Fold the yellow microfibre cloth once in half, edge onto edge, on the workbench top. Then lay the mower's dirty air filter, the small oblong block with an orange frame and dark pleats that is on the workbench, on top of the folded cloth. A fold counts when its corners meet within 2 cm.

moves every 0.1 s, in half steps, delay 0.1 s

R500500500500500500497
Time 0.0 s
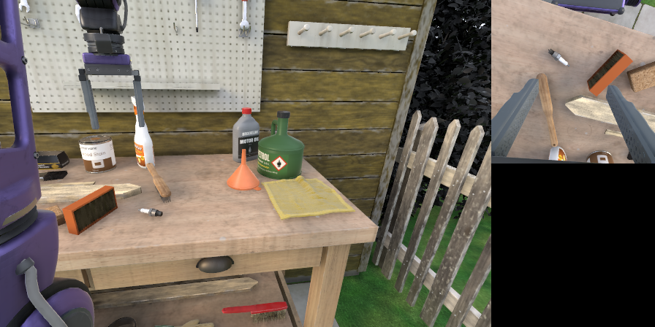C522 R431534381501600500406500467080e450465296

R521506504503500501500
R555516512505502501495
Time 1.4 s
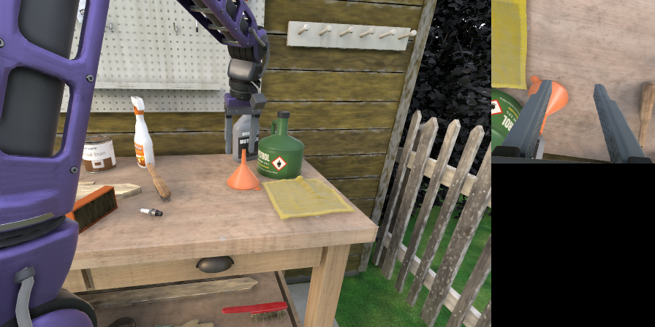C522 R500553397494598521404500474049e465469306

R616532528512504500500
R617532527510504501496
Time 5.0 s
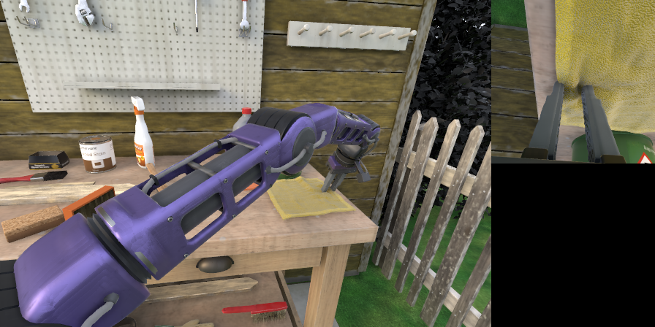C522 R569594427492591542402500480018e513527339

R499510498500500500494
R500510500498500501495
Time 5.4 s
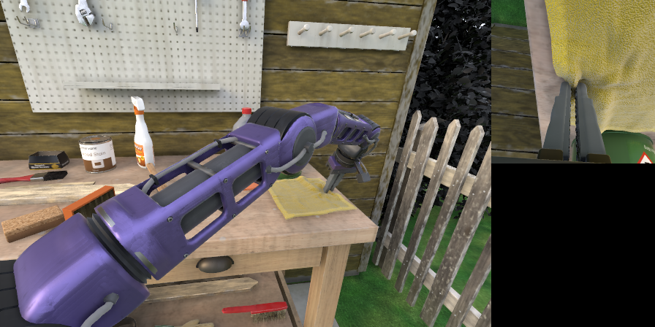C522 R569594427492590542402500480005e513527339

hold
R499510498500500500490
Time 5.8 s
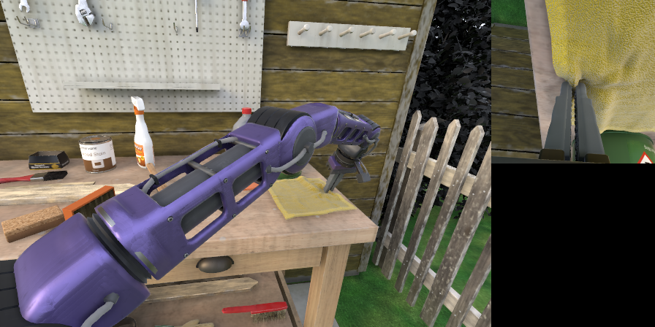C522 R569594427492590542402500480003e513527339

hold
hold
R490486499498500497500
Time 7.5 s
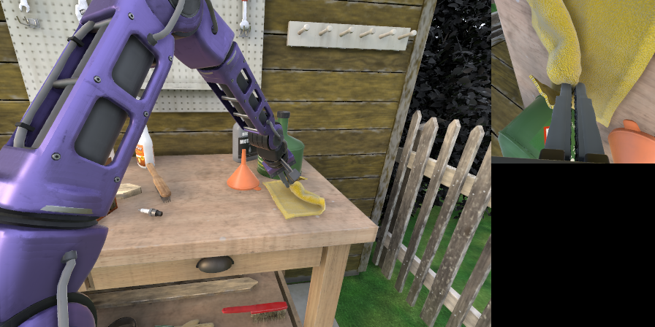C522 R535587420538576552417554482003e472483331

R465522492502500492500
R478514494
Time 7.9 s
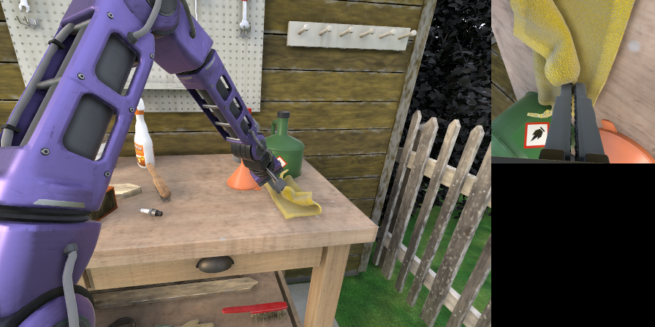C522 R529590418542574553420558483003e465483333

R498492501500500500500
R494478494
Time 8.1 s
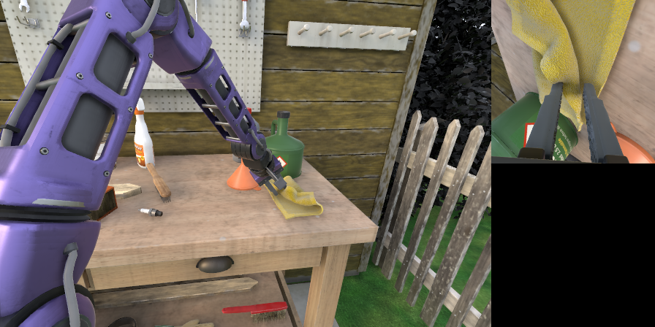C522 R529590418542574553420558483025e464483333

R490464487
R484446481
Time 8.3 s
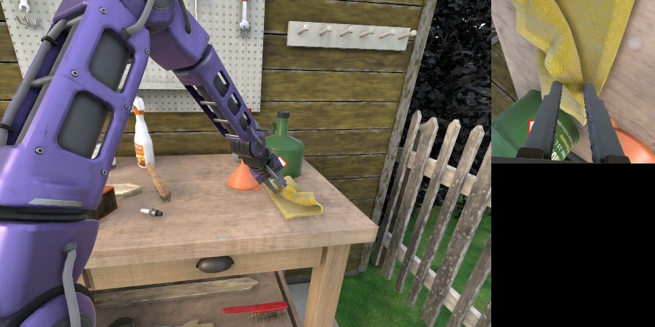C522 R528587417542574553420558483025e463482332

R481440476
R481442476
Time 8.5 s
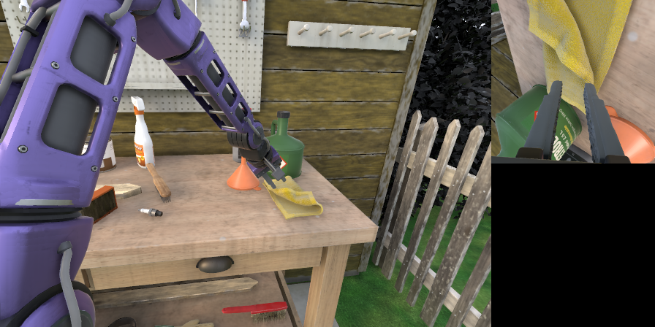C522 R526581415542574553420558483025e461479328

R484454481
R491474489
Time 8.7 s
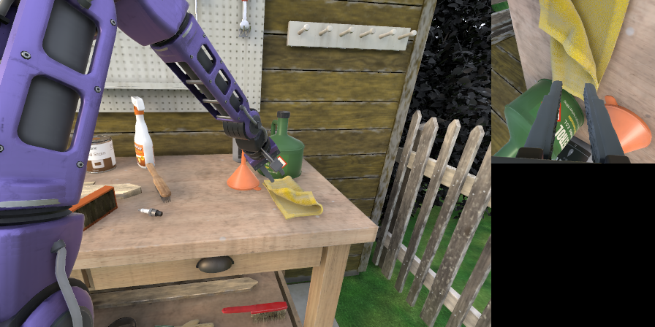C522 R524575413542574553420557483025e457476323

hold
hold
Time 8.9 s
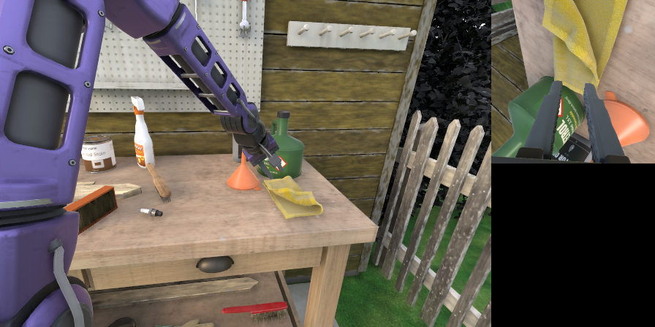C522 R524573412542574553420557483025e455474321

hold
R513508511488512516494
R525514520476524530487
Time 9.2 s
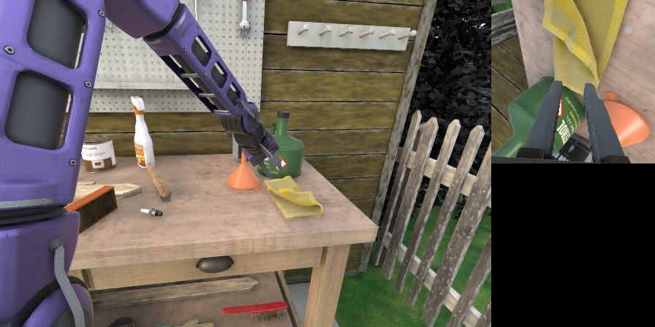C522 R524573412542574553420557483025e455474321

R532518523469528539500
R531518521469530541496
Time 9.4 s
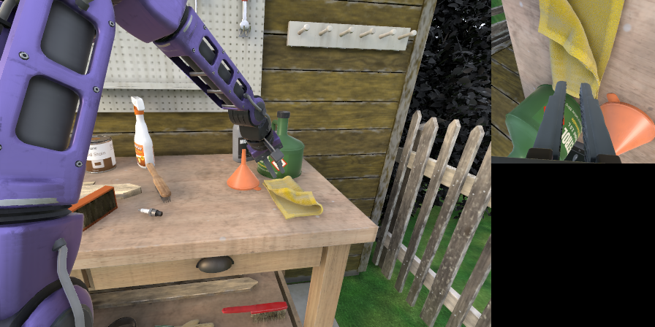C522 R526574414537582543413547486012e457477326

R532518523467530542500
R527518523469530541494
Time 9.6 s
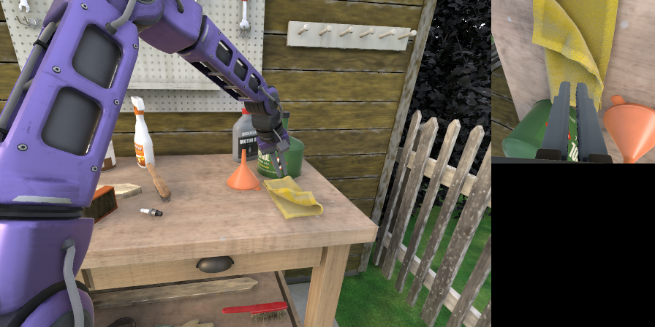C522 R530576416528591529406532491006e461484335

R523516516469528539500
R517516513472524535500
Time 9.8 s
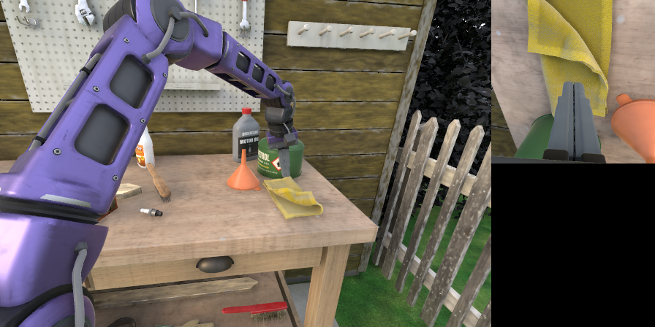C522 R533578419516598515401517499000e469494343

R517526513479516524500
R521540513490506511500
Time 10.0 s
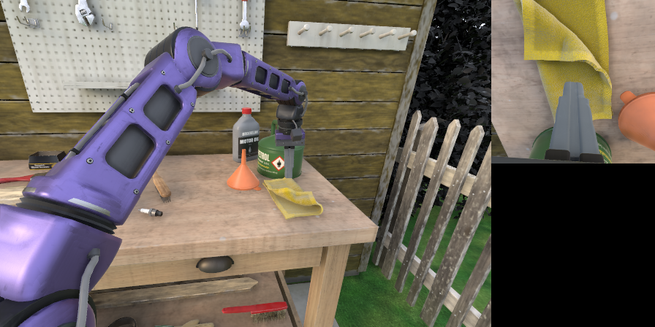C522 R535579420504600503400504508000e478505350

R520546502493500504500
R515544486489500504500
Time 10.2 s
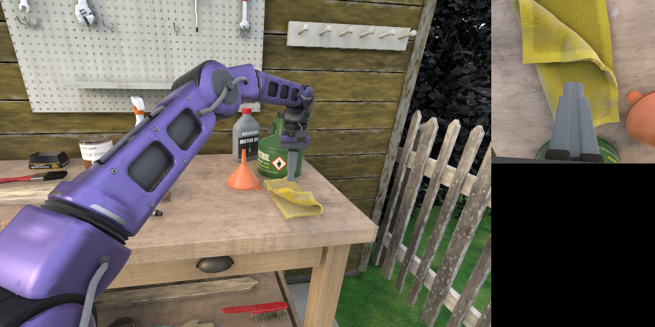C522 R537584421500600498401500511000e484515353

R505530465484500505500
R495514447479500508500
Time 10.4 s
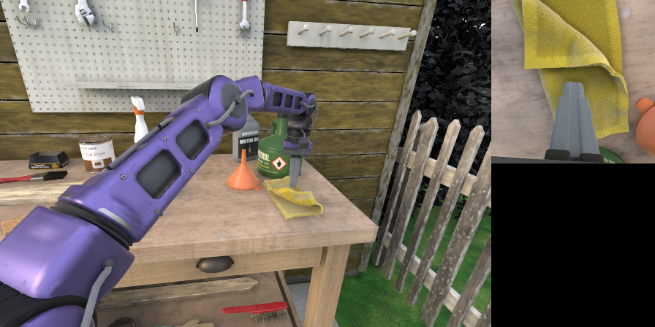C522 R539589420498600494401499511000e487520354

R486502436476500507500
R481502432475500508500
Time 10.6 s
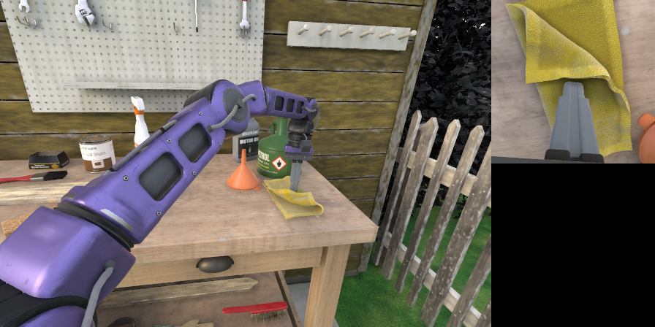C522 R538590415496599487401497511000e488520354

R474498436476498507500
R475502438476500507500e479488503
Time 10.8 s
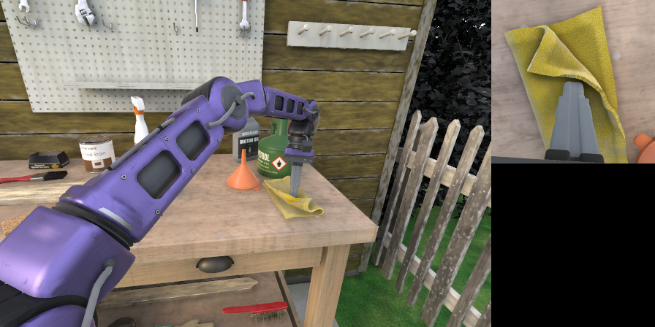C522 R537590407493597478401495511000e486518354

R476502442479500508500e477490504
R478502446482500506500e479484500
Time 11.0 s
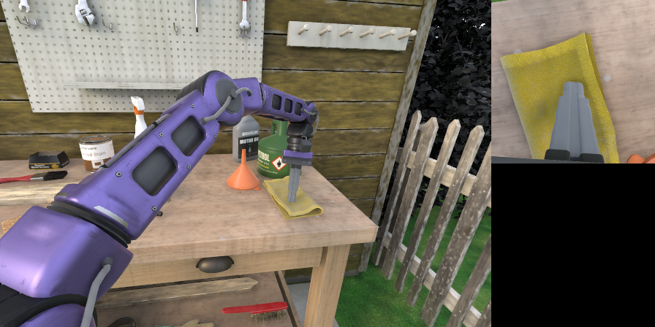C522 R534591401491595469401494511000e484517354

R481500451488500503500
R481494460492500502500
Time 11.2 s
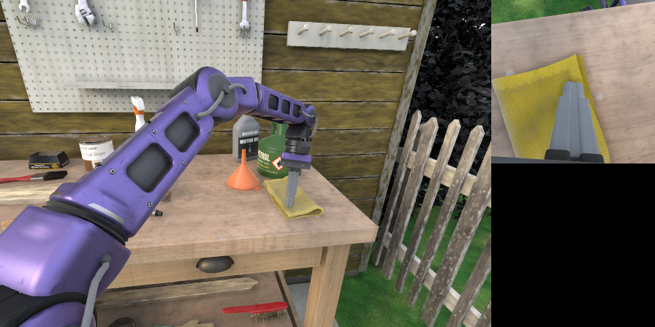C522 R532591395488592463401492512000e482515354

R487472473500500500500
R490448487508500498500
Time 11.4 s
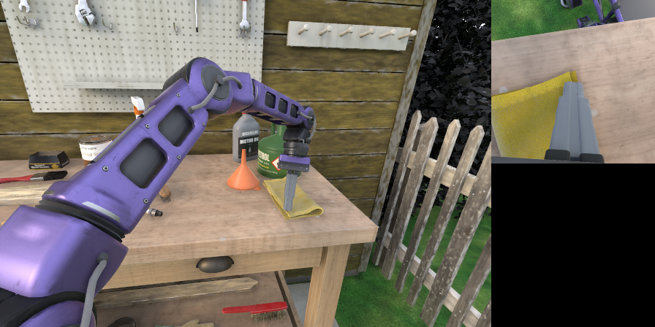C522 R529590390488591461401492512000e479511353

R492438493510500497500
R495446496510500497500
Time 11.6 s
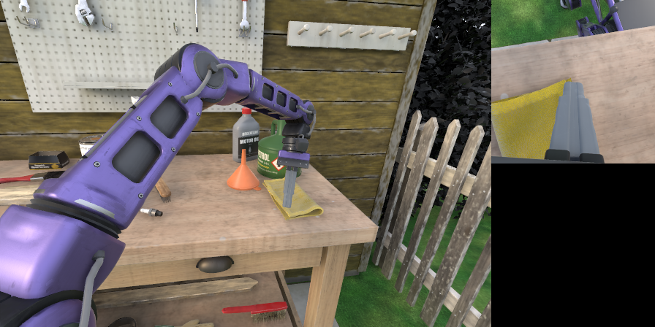C522 R528585389488592463401492512000e477506350

R497466499
R497486499
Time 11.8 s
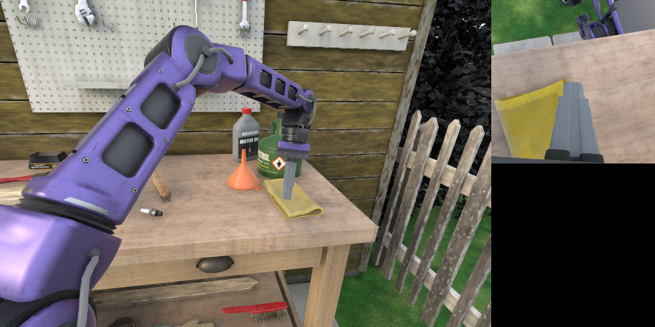C522 R528579388490594467401493512000e475501348

R500498500500500500500
hold
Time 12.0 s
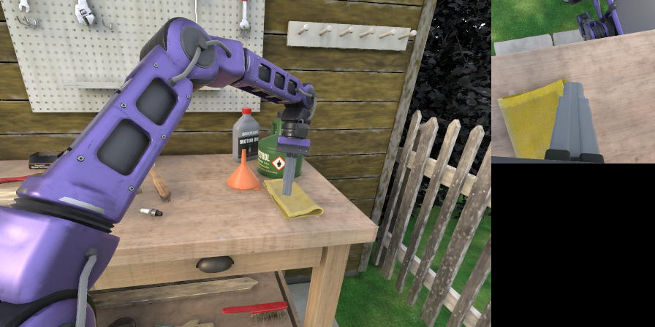C522 R527578388490594467401493512000e475500347

R500500500500500500518
R487496501
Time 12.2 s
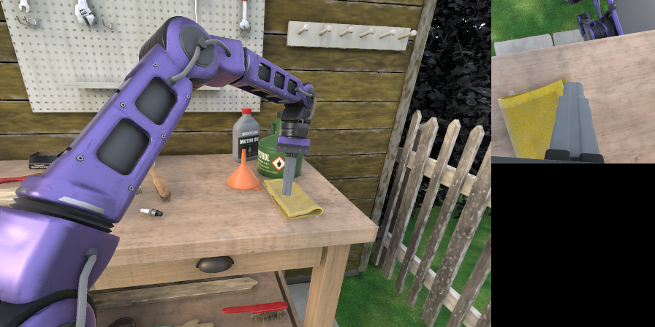C522 R527577388490594468401493512000e475500347

R465486500502502499540
R436474498505502497529
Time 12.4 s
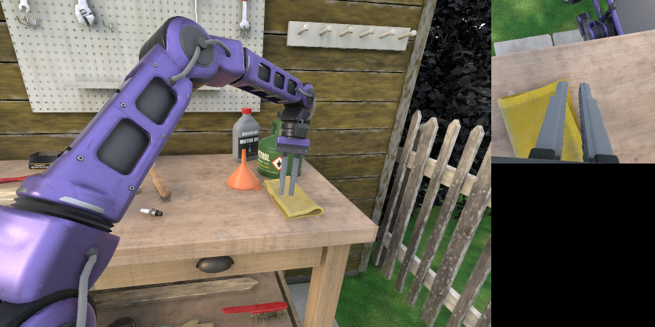C522 R527577388490594467401493512018e474499347

R413468498506502499530
R391468496508504498500
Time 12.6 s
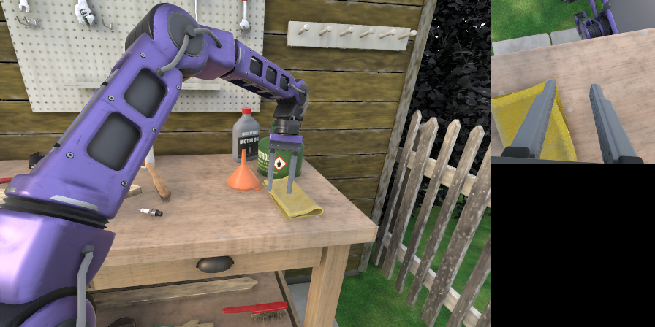C522 R520575388490595469401494512046e469494344

R380474496510506497500
R371482497511506496500
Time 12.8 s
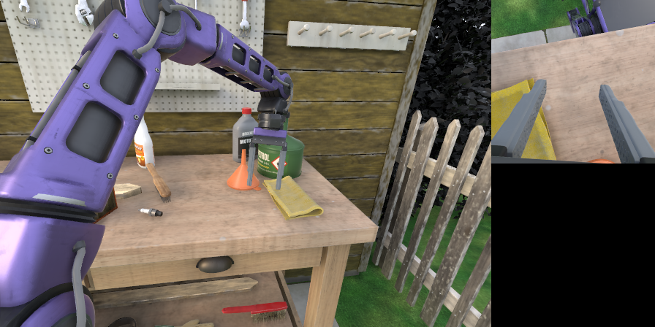C522 R509571388491596472401494513062e462488339

R369490498511506496500
R365492498510506497500e440460440
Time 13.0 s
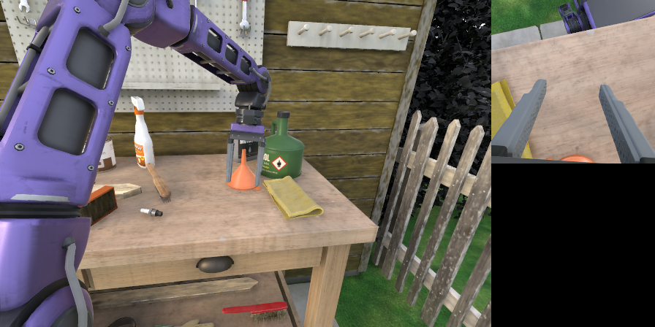C522 R495569387492597476401496515062e455481332

R365494495510506497500
R364496496510506497500
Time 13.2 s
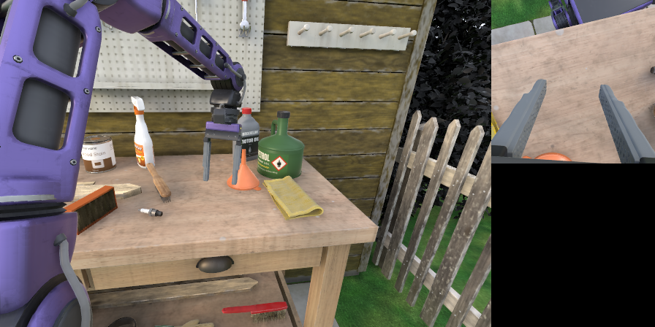C522 R481568387493598480402497517062e448477325

R365494495510506497500
R365494498510506497500
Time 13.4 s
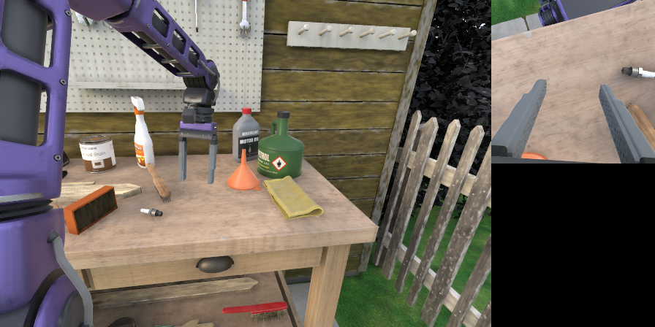C522 R467568386495599484402498519062e444474319

R366494497510506497500
R368494496511506498500
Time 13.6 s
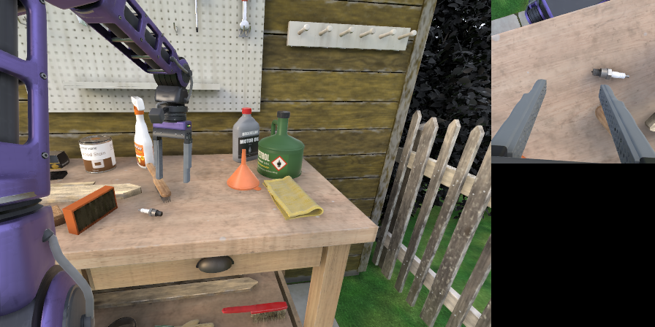C522 R452568386496599488402499521062e440471314

R365494495511504498500
R375498496511506496500
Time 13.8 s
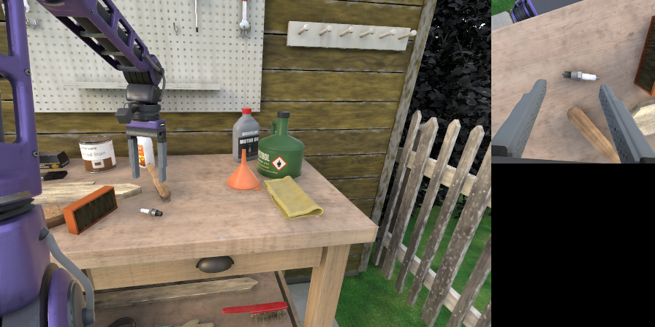C522 R437567385497600492403499524062e438470309

R385504498511506496500
R399514497508504498500
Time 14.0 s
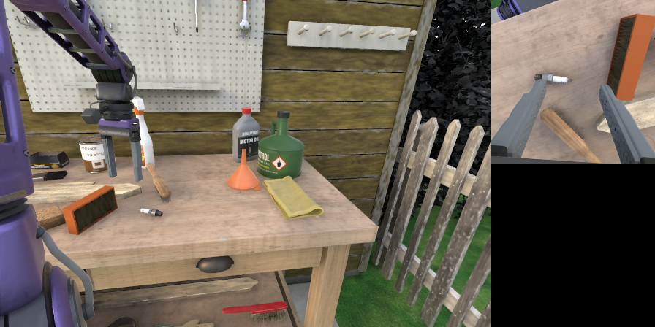C522 R424567385499600496403500525062e435470307

R410526497504502500500
R432534498
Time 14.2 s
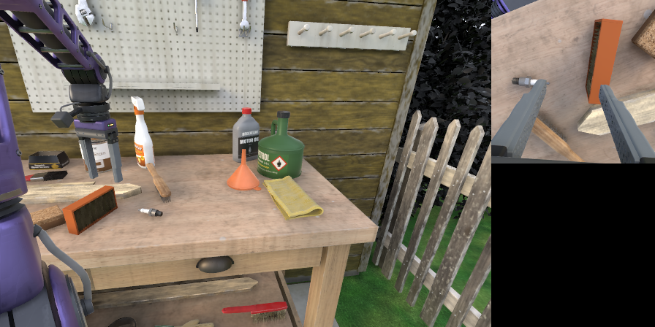C522 R413568384500600499404500527062e432470306

R452534498
R476524498
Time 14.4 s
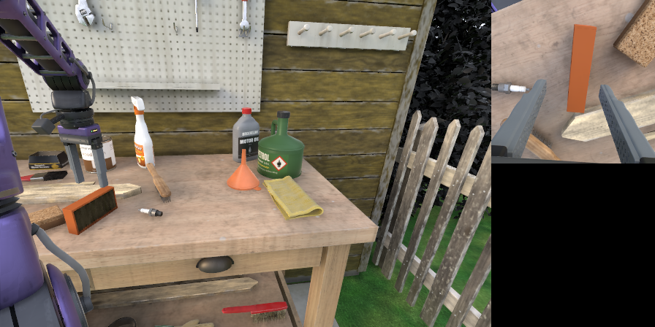C522 R405571384500600500404500527062e428472308

hold
R500502500
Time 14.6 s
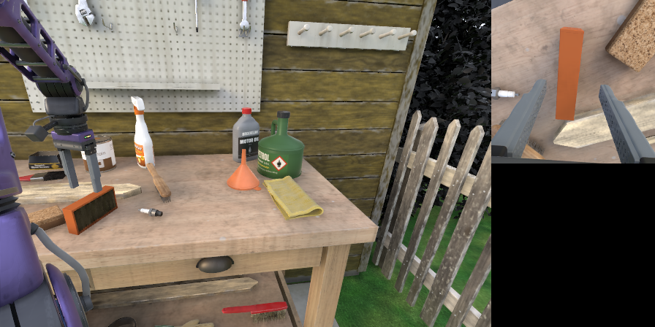C522 R402574384500600500404500527062e426473309

hold
hold
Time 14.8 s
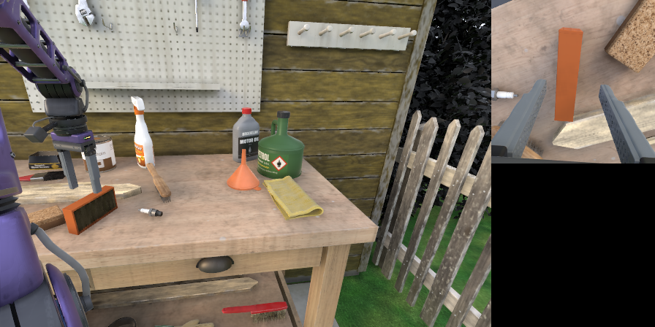C522 R401575384500600500404500527062e426473309

R506508499
R514522496
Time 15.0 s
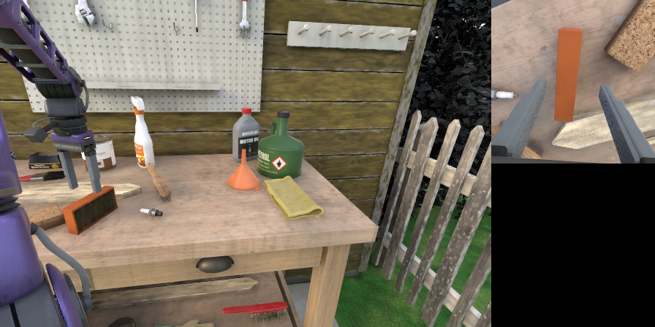C522 R402575384500600500404500527062e426473309

R512538497
R506552499
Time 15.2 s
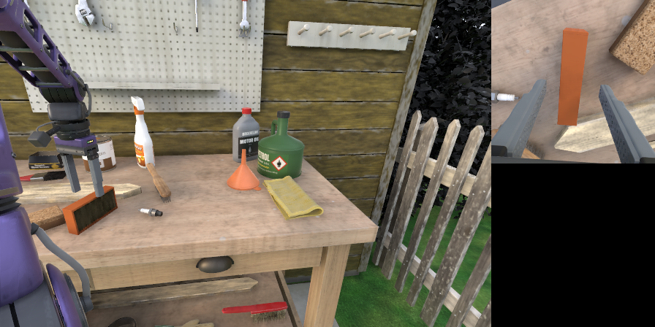C522 R403578384500600500404500527062e426473309

R502552499
R502544499
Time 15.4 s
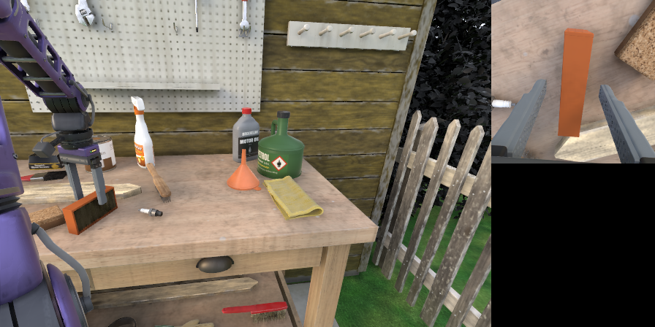C522 R404584384500600500404500527062e425474311

R500526500
hold
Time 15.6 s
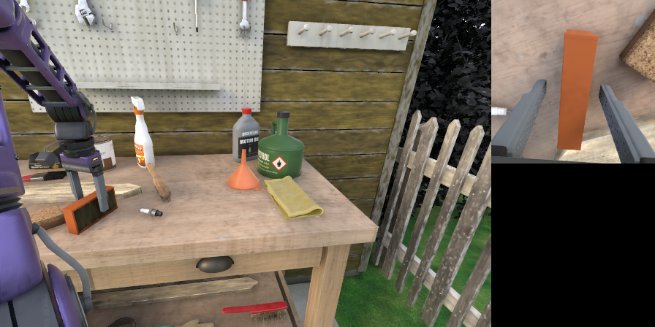C522 R404588383500600500404500527062e424475313

hold
R500500500500502500496
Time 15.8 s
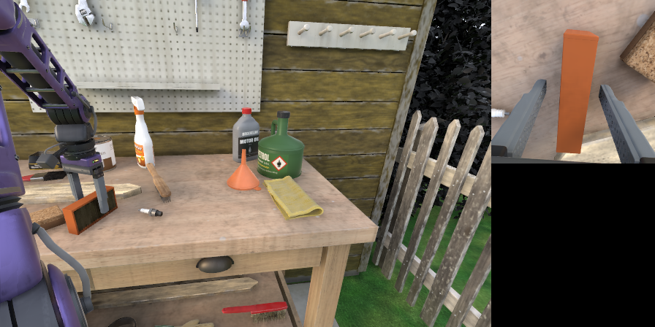C522 R404588384500600500404500527062e423476314

hold
R500500500500500500500
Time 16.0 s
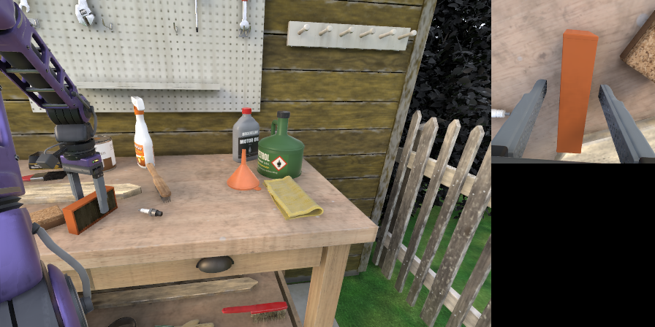C522 R404588384500600500404500528058e423476314

R500500500500498500496
Re492502498
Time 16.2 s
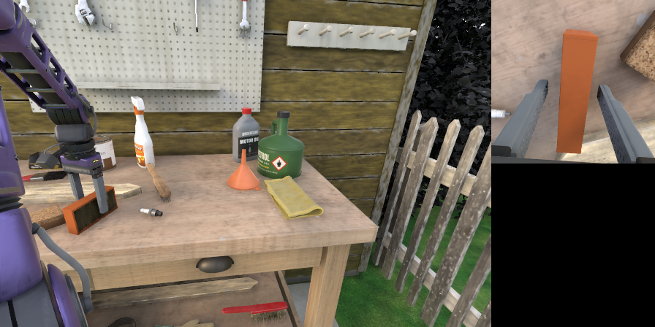C522 R404588384500600500404500528054e423476314

R500500500500500500496
hold
